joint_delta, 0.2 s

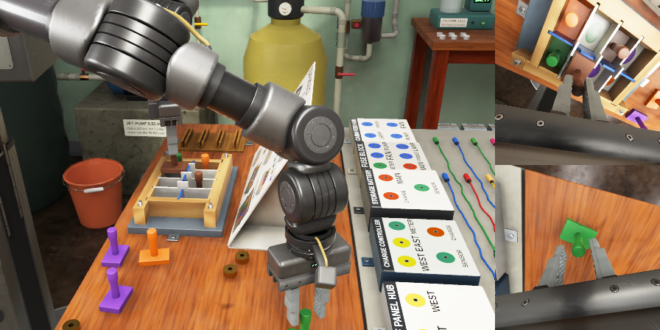R joints 84 37 -126 51 -55 20 2, 596 -492 67, 0 0 -100, -94 -34 0, 34. L joints 90 -8 -113 111 -68 -8 37, 348 -18 126, 0 0 -100, 18 -98 0, 16. Torso joints 830. Base. Camera 507 -1091 624, 1 89 -45, 100 -2 -2

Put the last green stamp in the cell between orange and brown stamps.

R487495501488508502498466 L478498484481508482484490 B500500500
